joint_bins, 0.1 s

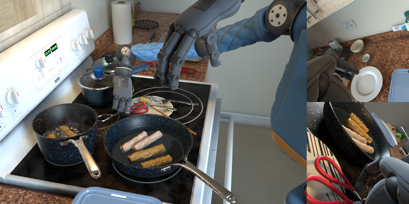R joints 14 57 3 61 94 -78 -98, 429 -582 26, 20 -6 -98, 44 90 3, 6, tips 17 29 107, 25 60 109, 6 44 65, -13 42 58. L joints 119 -1 -86 68 -101 90 -111, 536 -73 438, 0 0 -100, -100 0 0, 96, tips 17 13 122, 29 -106 123, 6 -107 125, -18 -107 121. Torso joints 485. Camera 879 351 686, -46 -73 -51, -85 53 1

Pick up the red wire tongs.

128 128 128 128 128 128 128 14 126 127 128 128 129 129 128 128 128 128 128 128 128 128 128 128 128 128 128 255 128 128 128 128 128 128 128 128 128 128 128 128 128
